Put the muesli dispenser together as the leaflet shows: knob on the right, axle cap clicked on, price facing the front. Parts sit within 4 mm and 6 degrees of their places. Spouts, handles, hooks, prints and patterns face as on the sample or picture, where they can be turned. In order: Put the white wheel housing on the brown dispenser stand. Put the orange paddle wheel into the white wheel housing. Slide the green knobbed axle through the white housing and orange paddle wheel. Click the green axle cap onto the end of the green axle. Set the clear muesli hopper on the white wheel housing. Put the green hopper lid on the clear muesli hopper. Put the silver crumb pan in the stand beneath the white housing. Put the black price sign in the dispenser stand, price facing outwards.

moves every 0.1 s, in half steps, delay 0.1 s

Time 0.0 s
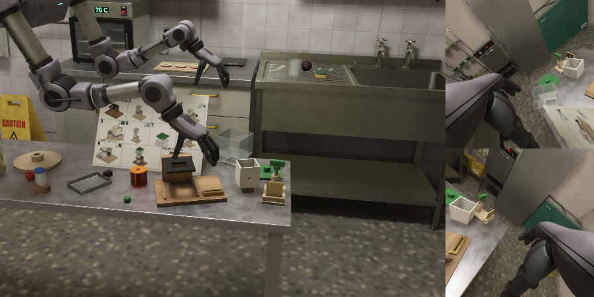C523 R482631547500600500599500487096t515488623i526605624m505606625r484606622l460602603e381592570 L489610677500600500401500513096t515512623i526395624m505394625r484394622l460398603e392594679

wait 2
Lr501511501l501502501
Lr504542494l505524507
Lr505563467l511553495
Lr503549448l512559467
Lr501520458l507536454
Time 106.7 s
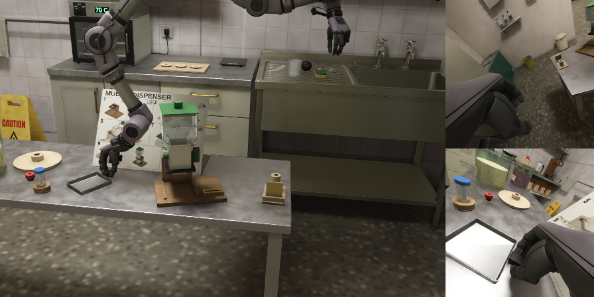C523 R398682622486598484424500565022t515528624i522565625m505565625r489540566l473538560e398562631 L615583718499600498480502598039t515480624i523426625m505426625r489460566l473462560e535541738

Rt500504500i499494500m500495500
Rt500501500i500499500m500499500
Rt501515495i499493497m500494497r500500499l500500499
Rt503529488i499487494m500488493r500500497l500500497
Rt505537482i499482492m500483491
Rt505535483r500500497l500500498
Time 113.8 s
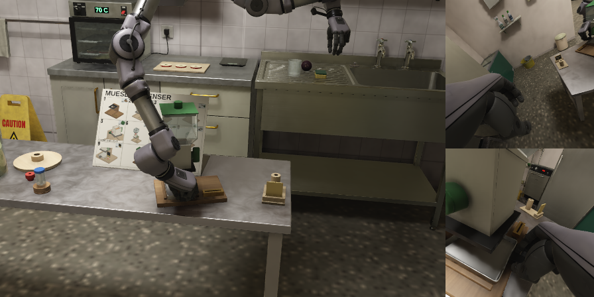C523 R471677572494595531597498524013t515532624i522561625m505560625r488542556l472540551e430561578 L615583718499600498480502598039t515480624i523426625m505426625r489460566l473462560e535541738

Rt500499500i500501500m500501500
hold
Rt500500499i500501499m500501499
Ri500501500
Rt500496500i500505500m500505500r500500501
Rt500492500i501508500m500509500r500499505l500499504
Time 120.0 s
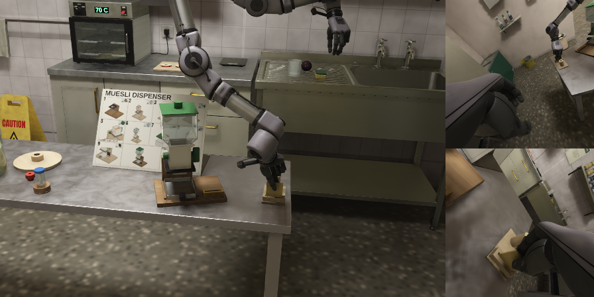C523 R546671583534594500506497600001t515538625i521555626m505554626r489540566l473538559e480573592 L615583718499600498480502598039t515480624i523426625m505426625r489460566l473462560e535541738

Rt503529486i499487494m500488493r500500497l500500497
Rt505536480i498481491m500484490
Rt505534481r500500497l500500497
Ri498480491m500483490r500500497l500500498
Rl500500498
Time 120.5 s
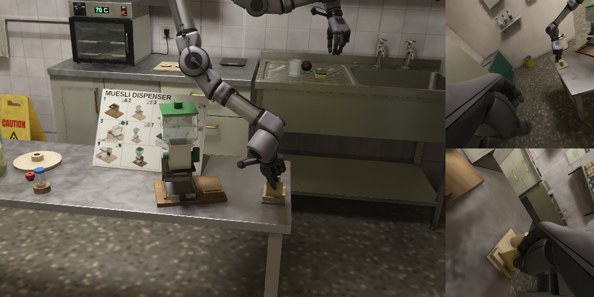C523 R546671583534594500506497600000t515542624i521555625m505553625r489540563l473538556e480573592 L615583718499600498480502598039t515480624i523426625m505426625r489460566l473462560e535541738

Rr500500497l500500498
hold
R500498500r500501497l500501498
R500484500
R499468498
R499460498500504500500r500501499l500501499
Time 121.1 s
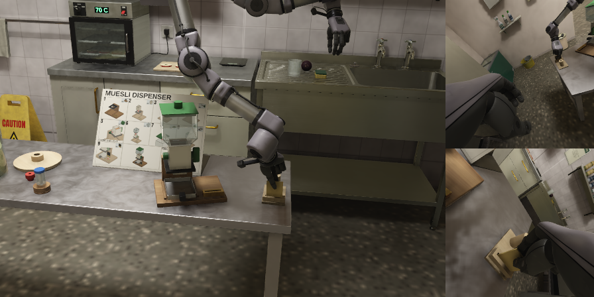C523 R546669583534594500506497600000t515542624i521555625m505553625r488541558l473538553e478574592 L615583718499600498480502598039t515480624i523426625m505426625r489460566l473462560e535541738

R498462501501508502500
R496466508500516503500
R490470513498526504500i498480490r500501499l500501499
R486472517497532505500
R484476518497534505500
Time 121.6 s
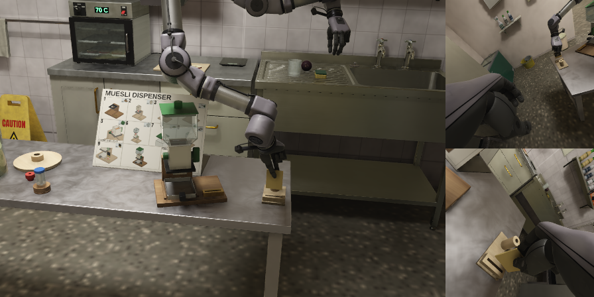C523 R545660584532595497516498599000t515542624i521555625m505553625r488542557l472539552e463574587 L615583718499600498480502598039t515480624i523426625m505426625r489460566l473462560e535541738

R485478520497536503500
R482482520497536503500
R481484518495536504500
R483484517495536504500
R483486514497536503500
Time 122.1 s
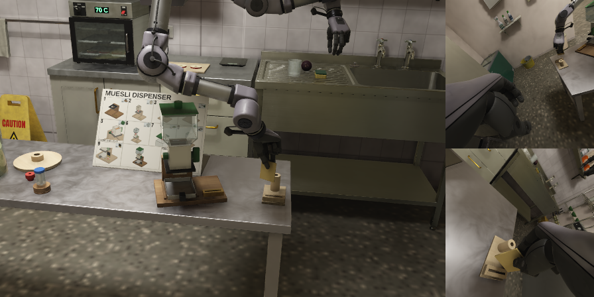C523 R540654589524596482550504587000t515541624i521554625m505553625r488543556l472540551e446574589 L615583718499600498480502598039t515480624i523426625m505426625r489460566l473462560e535541738

R482488512496536501500
R482488512494536502500
R482490512494534502500
R482490510494534502500
R481490508494536499500
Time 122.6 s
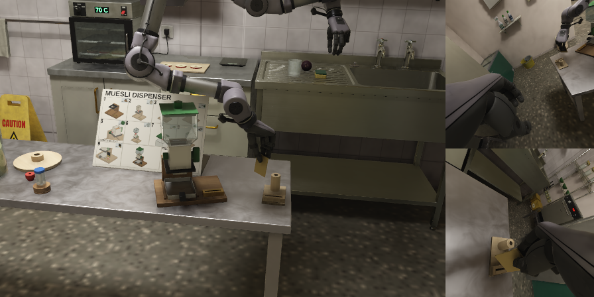C523 R534650592514595472576508565000t515541624i521554625m505553625r488543556l472540551e435576598 L615583718499600498480502598039t515480624i523426625m505426625r489460566l473462560e535541738

R479492507494536499500
R481492505494536499500
R481492502494536499500
R480494504494536499500t506533482m500484491
R478496502493536501500
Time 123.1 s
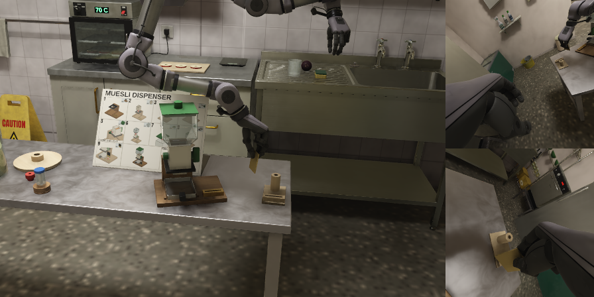C523 R529648593503594465593510536000t515541624i521554625m505553625r488543556l472540551e429578609 L615583718499600498480502598039t515480624i523426625m505426625r489460566l473462560e535541738

R478496502493534498500
R477496501493536498500
R479496499494536499500
R480498498495536497500
R477500498495536497500
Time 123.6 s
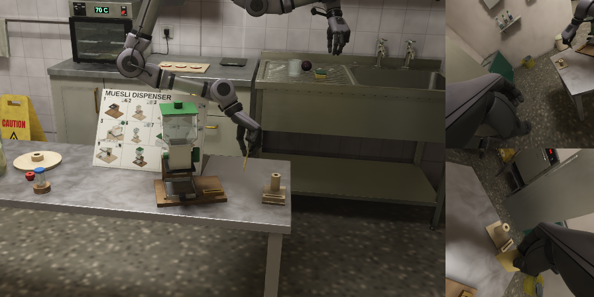C523 R523646593492592461599511506000t515541624i521554625m505553625r488543556l472540551e425579620 L615583718499600498480502598039t515480624i523426625m505426625r489460566l473462560e535541738

R476500496495534497500
R476500496495536497500
R475502495495536497500
R476504493496536495500
R476506493496534495500
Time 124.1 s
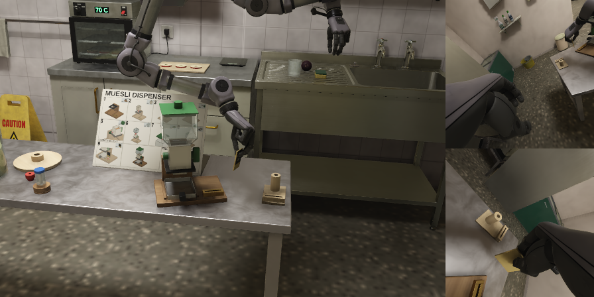C523 R516646592482590461596507471000t515541624i521554625m505553625r488543556l472540551e424580627 L615583718499600498480502598039t515480624i523426625m505426625r489460566l473462560e535541738

R475506492496536495500
R472508492498536494500
R474510490498534494500
R474512490499534496500
R474514490499536493500
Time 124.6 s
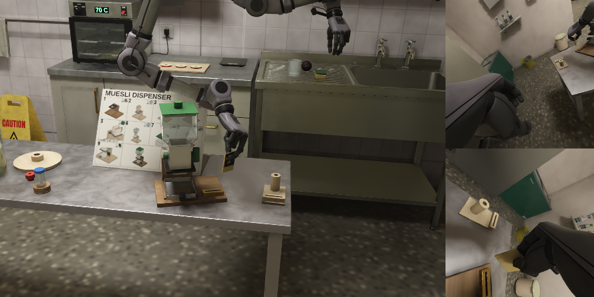C523 R509648590475591466581501442000t515541624i521554625m505553625r488543556l472540551e424580630 L615583718499600498480502598039t515480624i523426625m505426625r489460566l473462560e535541738

R473516489499536493500
R471520490501536494500
R473522489501536494500
R474526490501534492500
R475530492502532493500t507533482i498479489
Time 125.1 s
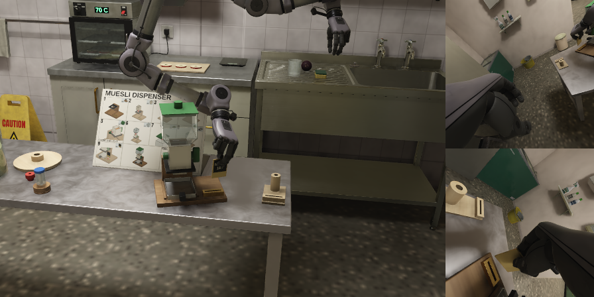C523 R500653587470593477554496416000t515541624i521554625m505553625r488543556l472540551e426580629 L615583718499600498480502598039t515480624i523426625m505426625r489460566l473462560e535541738

R478534492503528495500
R486530493502522496500
R492526496500516497500
R497516500500508497500
hold
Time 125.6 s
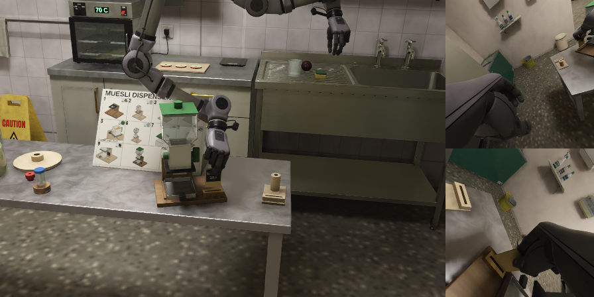C523 R496662586471594485532495405000t516541624i521554625m505553625r488543556l472540551e429581628 L615583718499600498480502598039t515480624i523426625m505426625r489460566l473462560e535541738

hold
hold
R500500500502500496500
R498502501502498493500
R497502500501498492500
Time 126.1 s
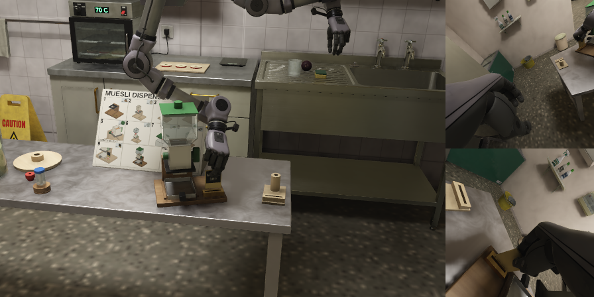C523 R496662586472595486531495405000t516541624i521554625m505553625r488543556l472540551e428581628 L615583718499600498480502598039t515480624i523426625m505426625r489460566l473462560e535541738

R497502500501498492500
R500504500
R498508501
R500510500
R499510498
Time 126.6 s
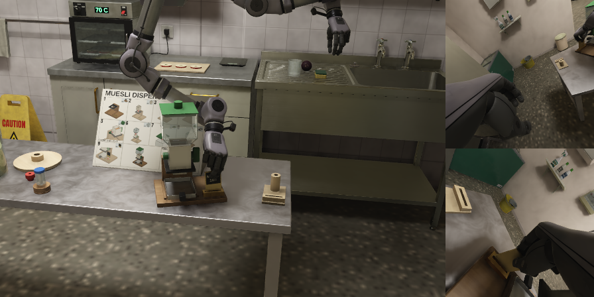C523 R495663586477596487533495406000t516541624i521554625m505553625r488543556l472540551e426581627 L615583718499600498480502598039t515480624i523426625m505426625r489460566l473462560e535541738

R499508498
R497506500500500503500
R500506500499500506500
R504506502498500507500
R507506502498500507500
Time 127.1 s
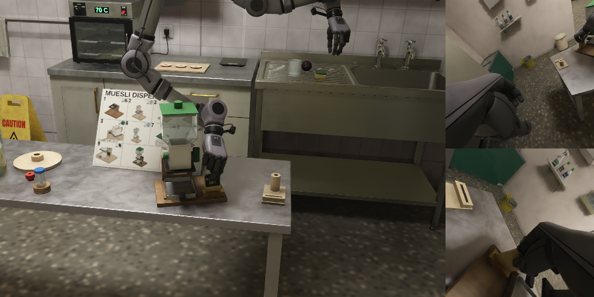C523 R495666586475596486533495406000t516541624i521554625m505553625r488543556l472540551e428581627 L615583718499600498480502598039t515480624i523426625m505426625r489460566l473462560e535541738

R504508502498500507500
R503512500
R503516500
Rt505533482m500485492
hold
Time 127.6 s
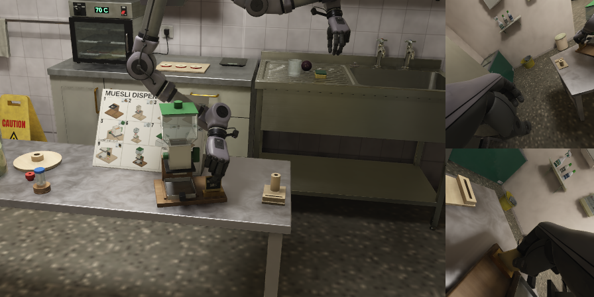C523 R496668586471595485533495406000t516541624i521554625m505553625r488543556l472540551e432583628 L615583718499600498480502598039t515480624i523426625m505426625r489460566l473462560e535541738

hold
hold
hold
Rt503518493i499489495m500492496 Lt500504500i500496500m500496500
Rt501500500i500499500m500499500 Lt500507501i501493501m500493500
Rt500499500i500501500m500501500 Lt500510501i501490501m500490500
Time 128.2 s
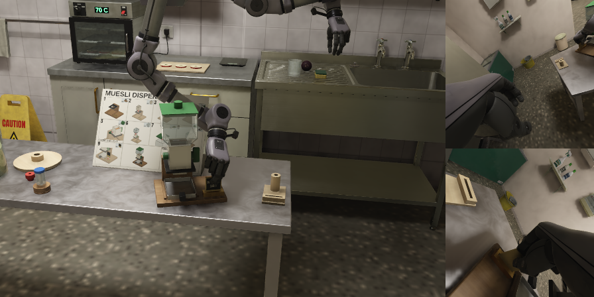C523 R496669586471595485533495406000t515541624i521554625m505553625r488543556l472540551e432583628 L615583718499600498480502598041t515481624i523425625m505425625r489460566l473462560e535541738

Lt500511500i501490500m500489500
Rt500500499i500501500m500501500 Lt500511500i501489500m500489500
Ri500501500m500501500 Lt500511500i501489500m500489500
R500502500t500496500i500505500m500505500 Lt500511500i501489500m500489500
Rt500491500i501508499m500509499r500498505l500499504 Lt500511500i501490500m500489500
